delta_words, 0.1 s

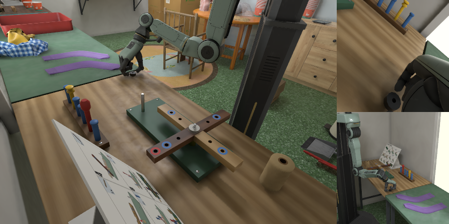R -162 441 919, 1 100 0, -71 1 -71, 26, tips 22 25 129, 22 88 131, 8 53 90, -13 48 79. Base. Camera 448, 3 59 81, 100 -5 0

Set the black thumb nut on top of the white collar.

R down 7 tipaway 0 open 1t500500500i500501501m500500500r500500500 B500500500
